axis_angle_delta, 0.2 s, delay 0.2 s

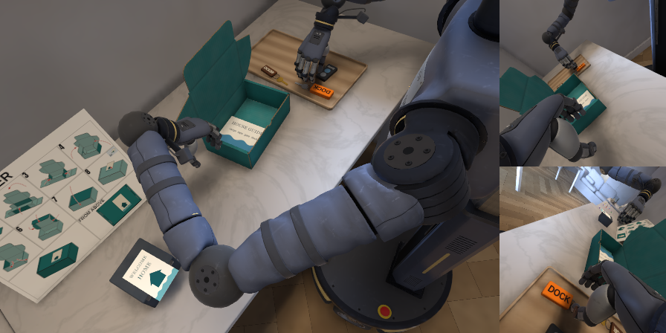R 414 -237 83, 1 2 -100, 10 99 2, 39, tips 16 20 124, 21 74 125, 4 76 125, -13 77 121, -28 80 109. L 511 214 168, 0 -1 -100, 17 99 -1, 54, tips 15 -12 125, 21 -81 125, 4 -81 126, -12 -81 121, -28 -84 110. Base. Camera 115 508 811, 36 -40 -84, -86 -50 -13

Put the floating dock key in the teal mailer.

right position: -1.0 0.1 -1.1; rotation: 0.18 0.36 0.92 0.1; gripper: 4.6; thumb: 0.0 -0.3 0.0; index: 0.0 0.3 0.0; middle: 0.0 0.1 0.0; ring: 0.0 0.0 0.0; little: 0.0 0.0 0.0
left thumb: 0.0 0.0 0.0; index: 0.0 0.1 0.0; middle: 0.0 0.0 0.0; ring: 0.0 0.1 0.0; little: 0.0 0.0 0.0
base: 0.0 0.0 0.0
